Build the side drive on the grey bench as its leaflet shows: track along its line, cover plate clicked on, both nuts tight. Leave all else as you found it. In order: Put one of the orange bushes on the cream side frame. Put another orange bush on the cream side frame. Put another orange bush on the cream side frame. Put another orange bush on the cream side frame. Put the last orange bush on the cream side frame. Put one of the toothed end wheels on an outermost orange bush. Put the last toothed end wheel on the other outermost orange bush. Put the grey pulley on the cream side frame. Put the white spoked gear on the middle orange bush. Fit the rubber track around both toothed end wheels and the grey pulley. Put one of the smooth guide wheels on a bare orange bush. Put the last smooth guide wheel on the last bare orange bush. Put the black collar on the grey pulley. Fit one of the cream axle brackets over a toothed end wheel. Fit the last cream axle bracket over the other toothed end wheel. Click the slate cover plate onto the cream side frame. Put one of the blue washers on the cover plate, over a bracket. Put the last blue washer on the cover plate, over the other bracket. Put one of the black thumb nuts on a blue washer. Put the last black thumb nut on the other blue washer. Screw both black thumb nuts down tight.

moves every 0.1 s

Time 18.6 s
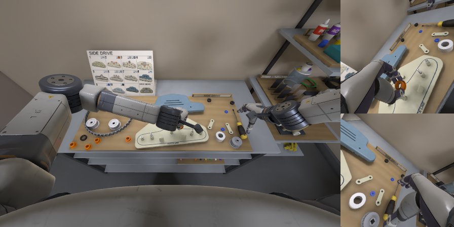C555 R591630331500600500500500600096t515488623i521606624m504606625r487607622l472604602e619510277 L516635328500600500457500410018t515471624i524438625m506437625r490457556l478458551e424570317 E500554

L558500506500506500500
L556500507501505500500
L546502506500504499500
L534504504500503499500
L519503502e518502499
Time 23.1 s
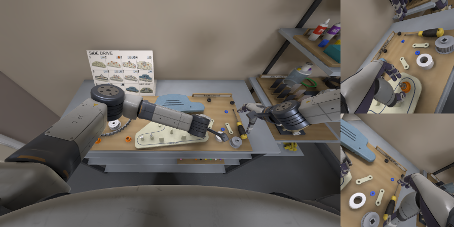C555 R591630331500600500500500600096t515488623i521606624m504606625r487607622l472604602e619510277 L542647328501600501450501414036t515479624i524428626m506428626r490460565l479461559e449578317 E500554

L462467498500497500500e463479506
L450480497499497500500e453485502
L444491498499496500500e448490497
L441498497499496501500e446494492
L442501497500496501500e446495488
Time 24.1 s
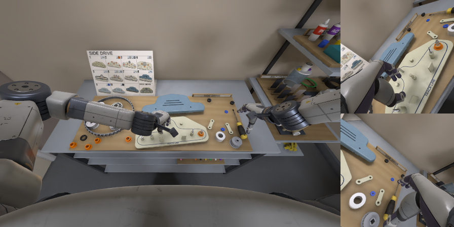C555 R591630331500600500500500600096t515488623i521606624m504606625r487607622l472604602e619510277 L493638326500600500461500408036t515479624i524428626m506428626r491460566l479461559e399568307 E500554

L442500497500496500500e449488462
L442500497500496500500e451487457
L441500497500496501500e455487453
L441502496499496501500e458487449
L442503497499495500500e463487447
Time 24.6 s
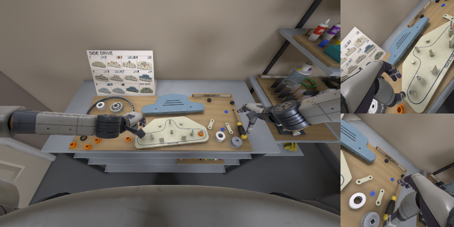C555 R591630331500600500500500600096t515488623i521606624m504606625r487607622l472604602e619510277 L460638324500600500468500405036t515479624i524428626m506428626r491460566l479461559e375562284 E500554

L449511497500496500500
L458524498500497500500
L472531498
L486528500500499501500
L496519500
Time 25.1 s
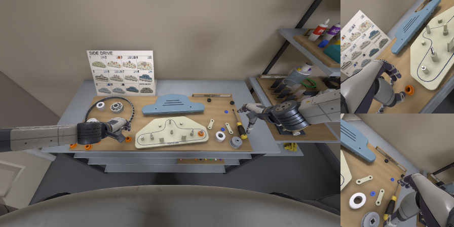C555 R591630331500600500500500600096t515488623i521606624m504606625r487607622l472604602e619510277 L442648323500600500473500404036t515479624i524428626m506428626r491460566l479461559e367562270 E500554

L500509500
hold
hold
hold
L501509501
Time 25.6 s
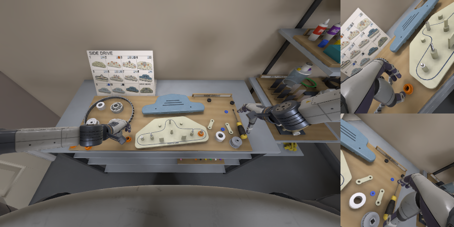C555 R591630331500600500500500600096t515488623i521606624m504606625r487607622l472604602e619510277 L442650323500600500473500404036t515479624i524428626m506428626r491460566l479461559e367563270 E500554

L501518501500499499500
L501523500
L500523500e507510509
L501520500
L500516500
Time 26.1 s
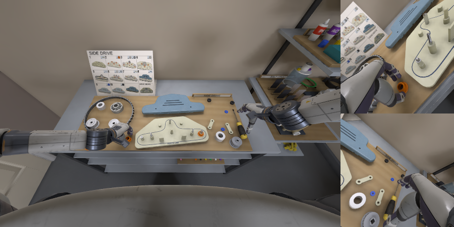C555 R591630331500600500500500600096t515488623i521606624m504606625r487607622l472604602e619510277 L442660323501600500474500403036t515479624i524428626m506428626r491460566l479461559e369568274 E500554

L500509500
L500504500
hold
hold
hold
Lt500495500i500506500m500505500
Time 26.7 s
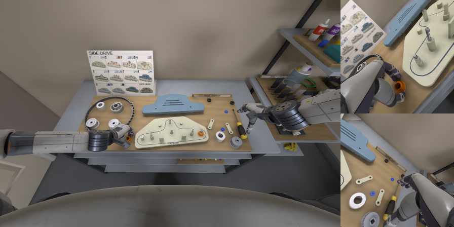C555 R591630331500600500500500600096t515488623i521606624m504606625r487607622l472604602e619510277 L442663323501600500474500403036t515479624i524428626m506428626r491460566l479461559e370569274 E500554

hold
Li500507499m500506499
Lt500496500i500507499m500506499
Lt500496500m500505500
Lt500496500i499504500m500504500
